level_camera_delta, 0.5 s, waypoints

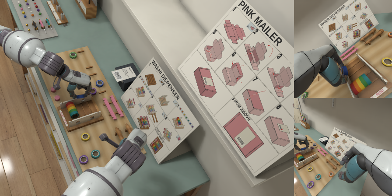R 87 1093 599, -24 95 20, 64 0 77, 26, tips 21 35 153, 30 81 155, 6 81 155. L -124 1271 963, 1 100 1, -94 1 -34, 20, tips 21 -29 153, 23 -84 155, 9 -56 79. Base. Camera 1388, 12 79 61, 99 -16 0

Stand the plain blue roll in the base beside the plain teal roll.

R500500500500500500501t500500500i500500500m500500500 L487513418439485474485t501485497i502514496m500500500 B500500500
